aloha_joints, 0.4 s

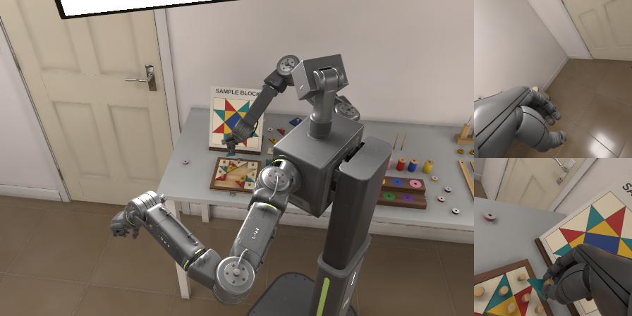R joints 104 24 -129 113 -126 76 -49, 499 -117 85, 1 1 -100, 86 -51 0, 4, tips 13 31 105, 20 48 106, 5 48 106, -9 35 49, -18 34 45. L joints 106 114 -92 118 80 -69 17, 360 520 247, 1 0 -100, -98 -21 -1, 17, tips 13 -25 104, 20 -54 105, 5 -54 105, -8 -33 56, -18 -33 50. Torso joints 768. Base. Camera -379 920 1200, 48 -59 -65, -78 -63 -1
[1.852, 1.988, -1.598, 2.059, 1.396, -1.200, 0.295, 0.21, 0.013, -0.025, 0.104, 0.020, -0.054, 0.105, 0.005, -0.054, 0.105, -0.008, -0.033, 0.056, -0.018, -0.033, 0.050, 1.808, 0.427, -2.245, 1.979, -2.193, 1.321, -0.851, 0.05, 0.013, 0.031, 0.105, 0.020, 0.048, 0.106, 0.005, 0.048, 0.106, -0.009, 0.035, 0.049, -0.018, 0.034, 0.045, 0.768, 0.000, 0.000, 0.000]

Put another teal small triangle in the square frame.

[1.852, 1.988, -1.598, 2.060, 1.395, -1.200, 0.296, 0.21, 0.013, -0.024, 0.105, 0.019, -0.055, 0.105, 0.005, -0.054, 0.105, -0.008, -0.033, 0.056, -0.018, -0.033, 0.050, 1.856, 0.313, -2.360, 2.057, -2.017, 1.388, -0.456, 0.00, 0.014, 0.039, 0.102, 0.018, 0.042, 0.104, 0.005, 0.044, 0.104, -0.008, 0.034, 0.050, -0.018, 0.034, 0.045, 0.768, 0.000, 0.000, 0.000]
